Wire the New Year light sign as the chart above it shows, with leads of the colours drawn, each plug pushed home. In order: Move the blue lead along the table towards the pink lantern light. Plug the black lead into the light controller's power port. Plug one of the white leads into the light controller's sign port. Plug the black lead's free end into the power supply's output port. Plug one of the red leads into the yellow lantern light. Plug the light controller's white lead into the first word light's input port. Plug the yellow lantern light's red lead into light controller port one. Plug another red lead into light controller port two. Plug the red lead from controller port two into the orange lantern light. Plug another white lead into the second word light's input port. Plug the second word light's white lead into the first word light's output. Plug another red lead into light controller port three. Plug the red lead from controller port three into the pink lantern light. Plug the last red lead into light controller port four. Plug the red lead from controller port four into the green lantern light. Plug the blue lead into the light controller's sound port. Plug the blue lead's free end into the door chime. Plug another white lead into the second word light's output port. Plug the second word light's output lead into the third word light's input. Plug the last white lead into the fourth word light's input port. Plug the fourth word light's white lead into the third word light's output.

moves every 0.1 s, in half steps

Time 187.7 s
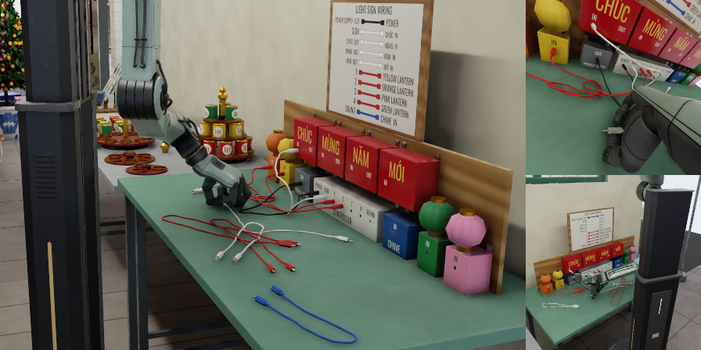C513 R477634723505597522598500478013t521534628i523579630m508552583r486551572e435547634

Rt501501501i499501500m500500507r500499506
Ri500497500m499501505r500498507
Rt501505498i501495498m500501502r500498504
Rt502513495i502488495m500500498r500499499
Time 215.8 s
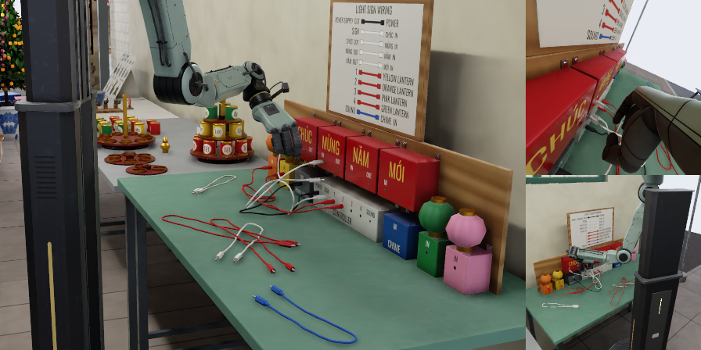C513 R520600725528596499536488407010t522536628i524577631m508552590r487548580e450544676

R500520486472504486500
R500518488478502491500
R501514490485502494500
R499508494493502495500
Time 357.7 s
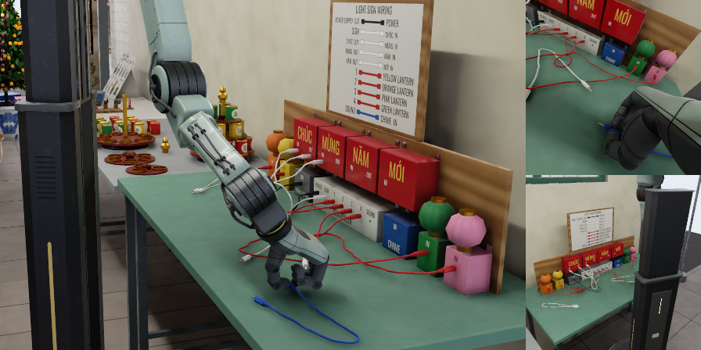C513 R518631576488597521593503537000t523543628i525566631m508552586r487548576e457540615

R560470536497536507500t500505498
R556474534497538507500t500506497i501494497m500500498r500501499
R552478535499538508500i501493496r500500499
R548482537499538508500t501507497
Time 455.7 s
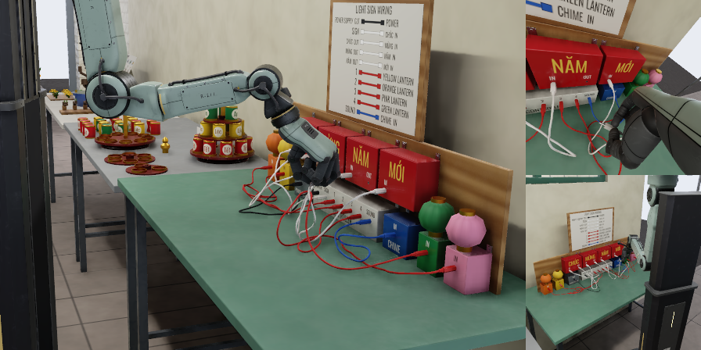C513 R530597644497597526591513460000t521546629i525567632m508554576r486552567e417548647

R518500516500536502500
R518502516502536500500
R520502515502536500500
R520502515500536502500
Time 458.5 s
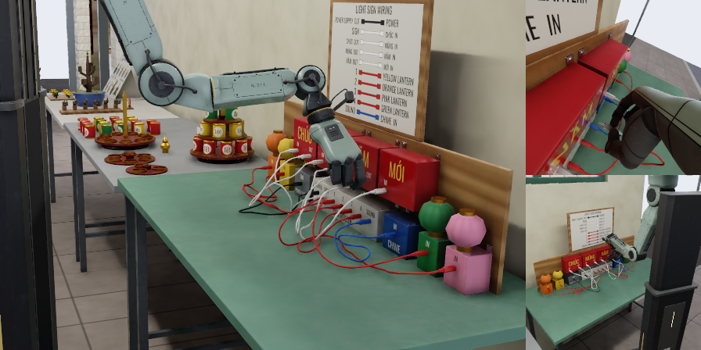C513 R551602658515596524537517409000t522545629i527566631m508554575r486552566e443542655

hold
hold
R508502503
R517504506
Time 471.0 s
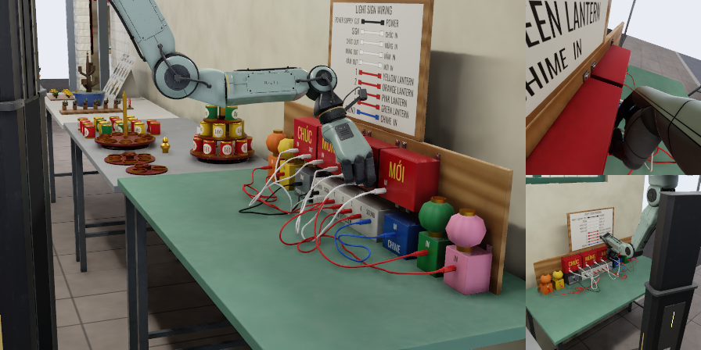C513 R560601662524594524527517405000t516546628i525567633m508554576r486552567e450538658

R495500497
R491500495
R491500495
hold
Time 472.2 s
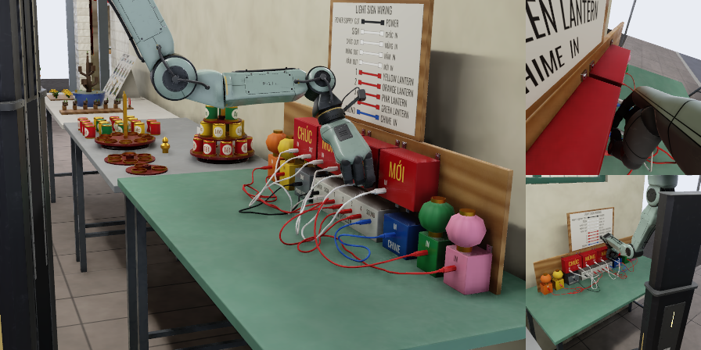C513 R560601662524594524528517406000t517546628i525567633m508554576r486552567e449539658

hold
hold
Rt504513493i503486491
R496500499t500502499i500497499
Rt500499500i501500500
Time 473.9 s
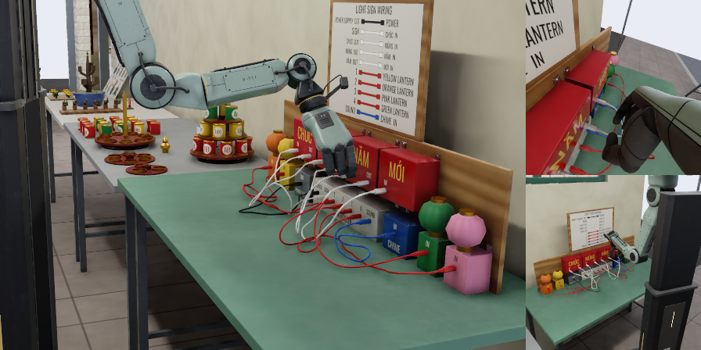C513 R549594657525594524528517405009t522536629i523576631m508552589r487548580e438543655

hold
hold
R508506503499494504500
R517514506497486508500
R523520509497484508500
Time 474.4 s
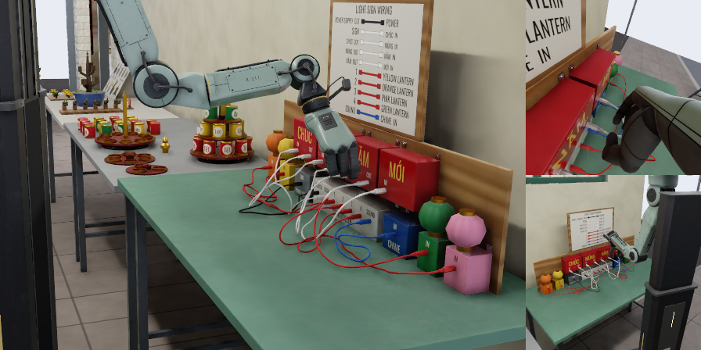C513 R550595657520595524532517407009t522536629i523576631m508552589r487548580e441542655

R523522509497486508500
R521526507
R519526505
R511516505500500500500
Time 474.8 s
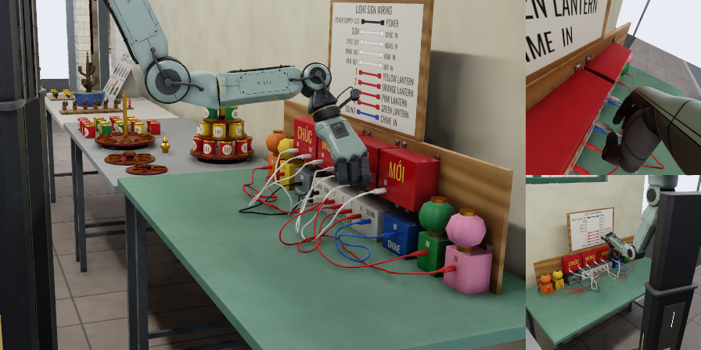C513 R555601659515596524537517409009t522536629i523576631m508552589r487548580e446540656

hold
hold
hold
Rt500503500i501496500
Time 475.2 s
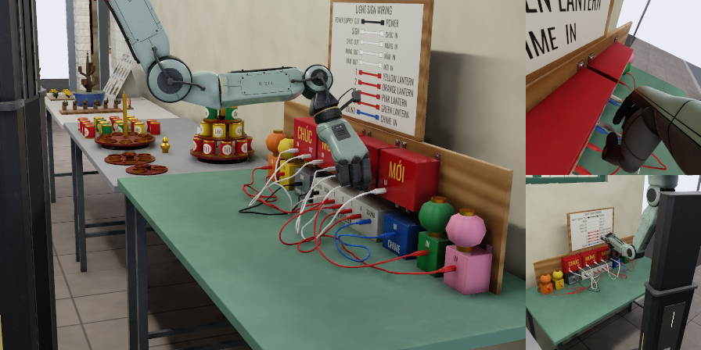C513 R555601659515596524537517409009t522536629i523576631m508552589r487548580e447540656

Rt500504500i501494500
Rt500504500
Ri500494500
Ri500495500
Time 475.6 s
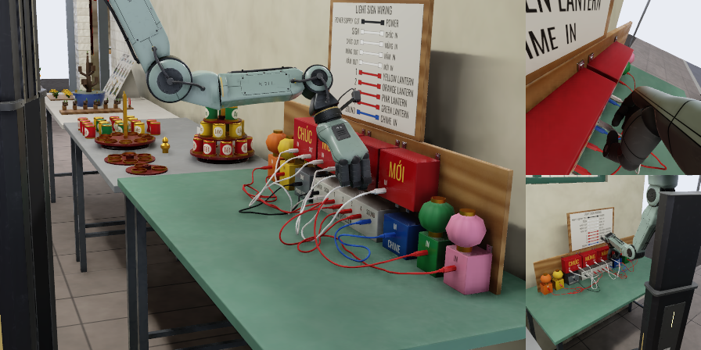C513 R555601659515596524537517409002t522540629i524570631m508552589r487548580e447540656

Rt500502500i501494500
Rt500504500i501494500
Rt500504500i500499500
Rt500505500i500500499
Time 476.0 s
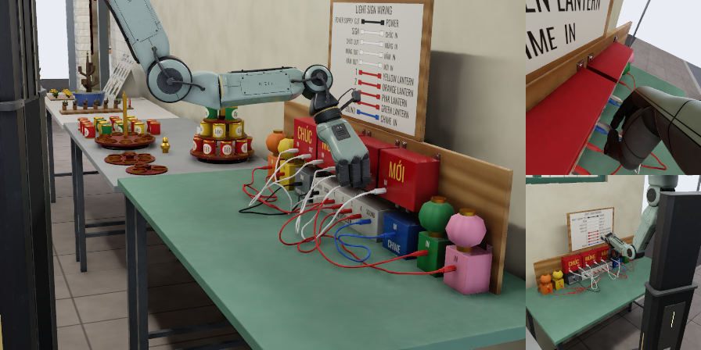C513 R555601659515596524537517409000t522543629i525565632m508552589r487548580e447540656

Rt501503498i501495497
Rt502510493i503486492m500500497r500500497
Rt502517489i504479487m500500496r500500496
Rt503521487i505479485m500500496
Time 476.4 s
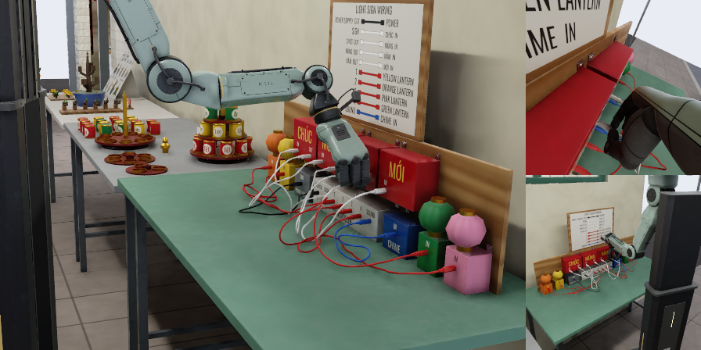C513 R555602659515596524537517409000t523544629i525564631m508552586r487548577e447540656

Ri505479485m500500496r500500496
Rt503522487m500500496
Ri505478484m500500496r500500497
Rm500500496r500501497
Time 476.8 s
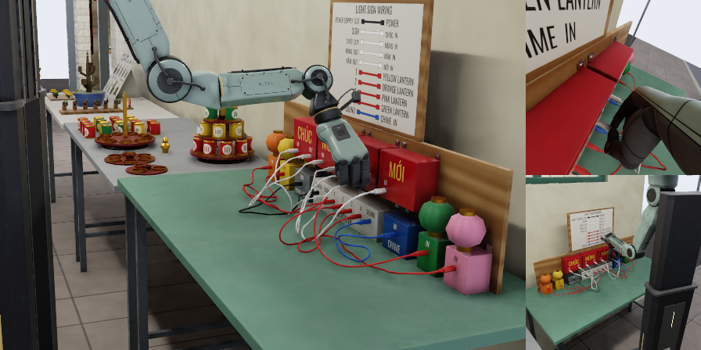C513 R555602659515596524537517409000t522544629i525564632m508552581r487548573e447540656

hold
Rm500500497r500501497
R502498502
R505498503m500501498r500501497
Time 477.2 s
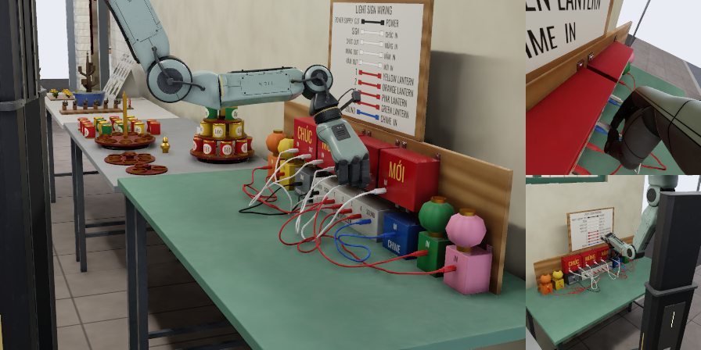C513 R555602659515596524537517409000t522544629i525564632m509552578r486550570e447540656

R508496503
R511494505
R511494506m500501499r500502499
R512494510
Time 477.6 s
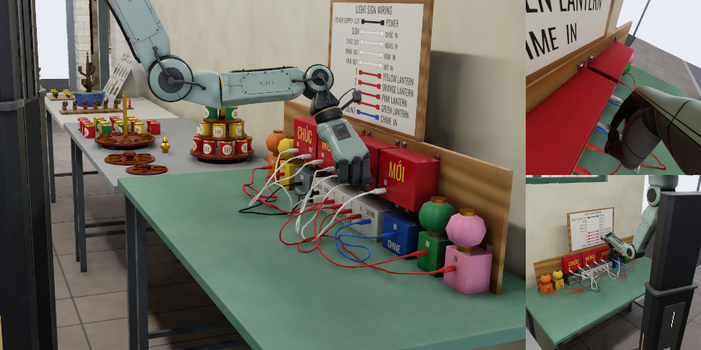C513 R555601659514596524537518409000t522545629i525564632m508553576r486551567e448539656

R513496508
R515498508
R515496506
R517494506
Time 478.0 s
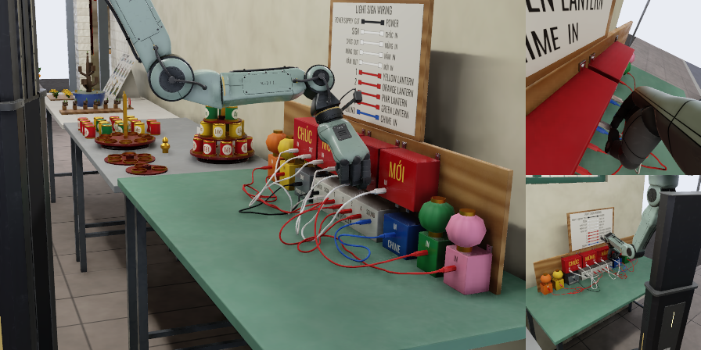C513 R556602660514596524536518409000t521545629i525564632m508554576r486552567e448539656

R517492506
R515490508
hold
R514490510
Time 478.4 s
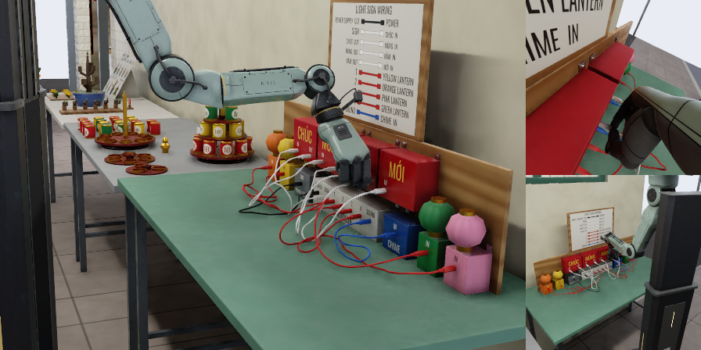C513 R556601659514596524536518409000t521545629i525564632m508554576r486552567e448539656

hold
R515494508
hold
hold
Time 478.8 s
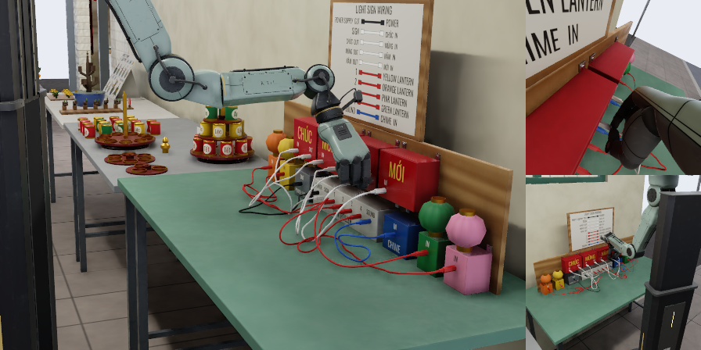C513 R556601660514596524536518409000t521545629i525564632m508554576r486552567e448539656

R509496507
R505498503
R498500500
R494500499
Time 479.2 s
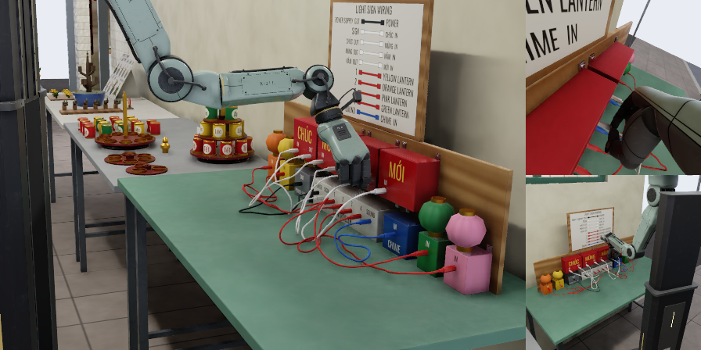C513 R556602660515596524537518409000t522545629i525564632m508554576r486552567e447540656

R493500497
hold
R494500499
hold
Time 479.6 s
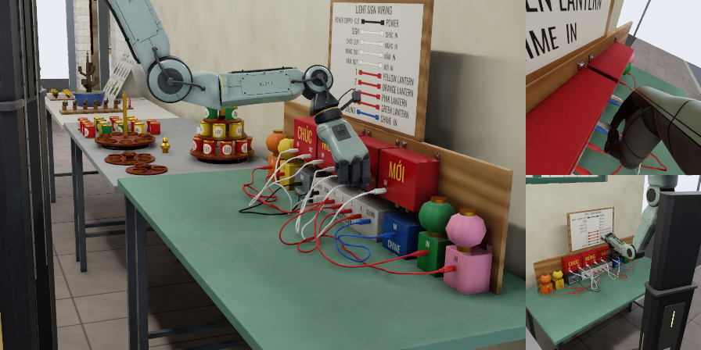C513 R555602660515596524537517409000t523545629i525564632m508554576r486552567e447540656

hold
R496500499
Rt502515491i504486489m500499503r500498503
Rt500502497i500501495m500499507r500498506
Rt500492501i499511499m499499511r500497510
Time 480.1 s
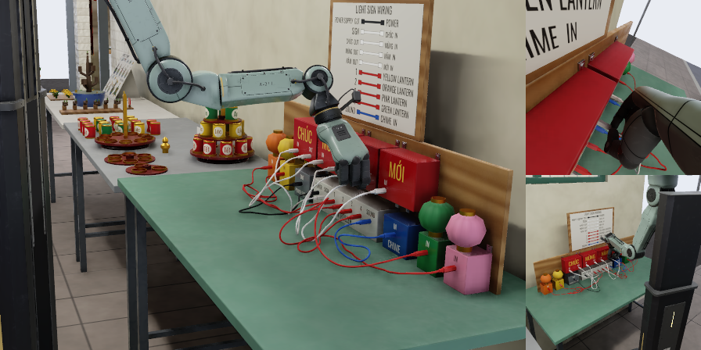C513 R555602660515596524537517409000t523545629i525565631m509553579r487550570e447540656

Rt499491501i498513499m500500506r500500508
R498500498t499491501i498511501m500500503r500499506
Rt500497499i500504500m500500503r500499503
Rm500500504
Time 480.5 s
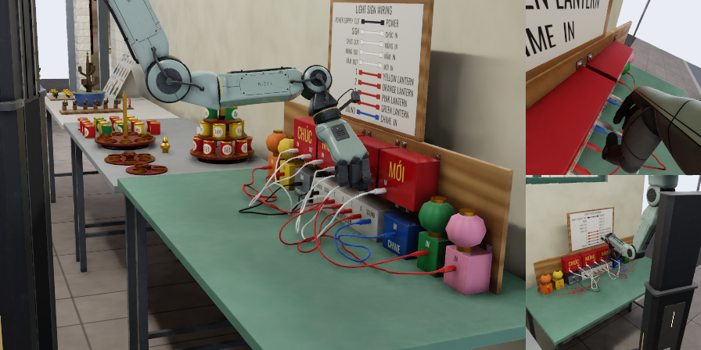C513 R555602659515596524537517409010t522536629i523577630m508553586r487549579e447540656

R498498498i500499500
R485488494
R468478488
R450468479
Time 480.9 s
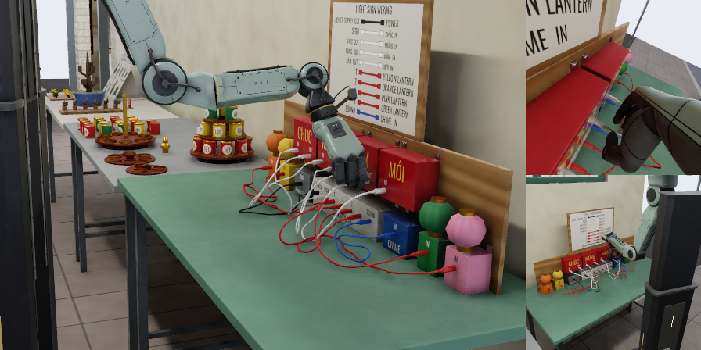C513 R552599658515596524537517409009t522536628i523577630m508553589r487548579e443542655

R437462473
R429458470
R425460470
R427464470
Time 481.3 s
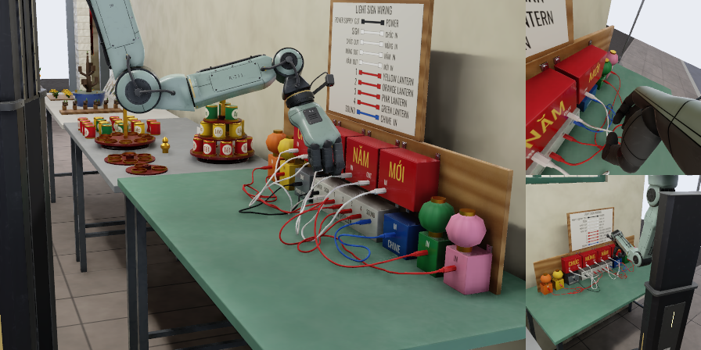C513 R537590652515596524537517409009t522536628i523577630m508553589r487548579e429546652

R432468474
R447476479
R463484485
R483492492
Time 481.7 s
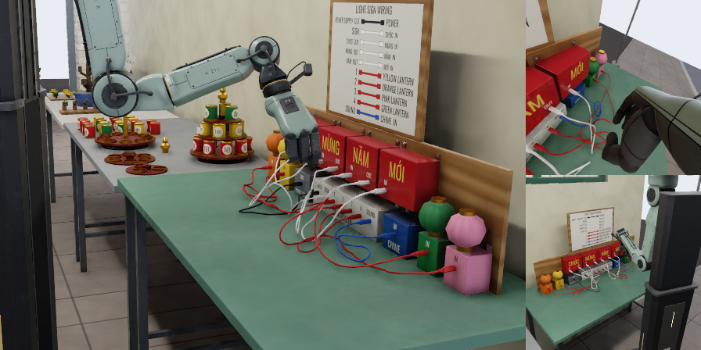C513 R524585647515596524537517409009t522536628i523577630m508553589r487548579e418548650

hold
hold
hold
hold
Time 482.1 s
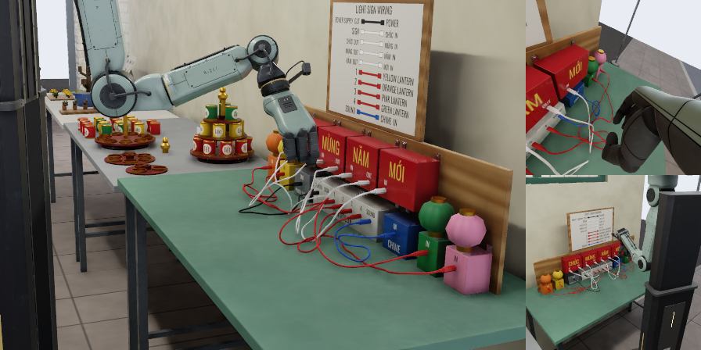C513 R524584647515596524537517409009t522536628i523577630m508553589r487548579e418548650

hold
hold
hold
hold
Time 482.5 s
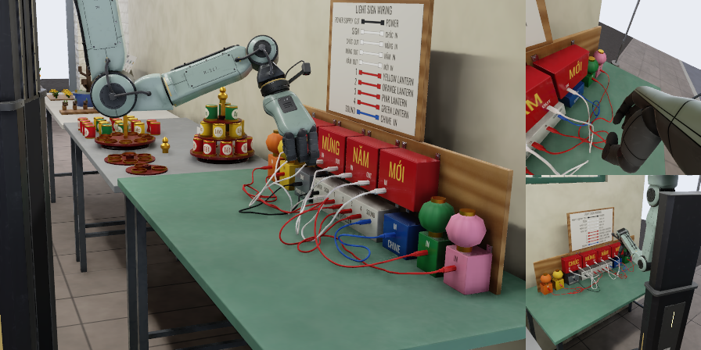C513 R524584647515596524537517409009t522536628i523577630m508553589r487548579e418548650

hold
hold
hold
hold
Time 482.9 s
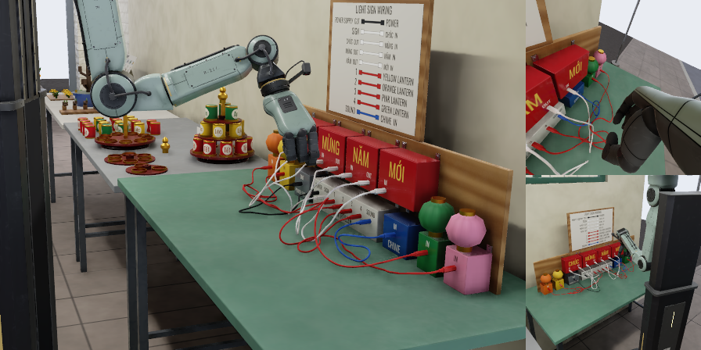C513 R524584647515596524537517409009t522536628i523577630m508553589r487548579e418548650

done
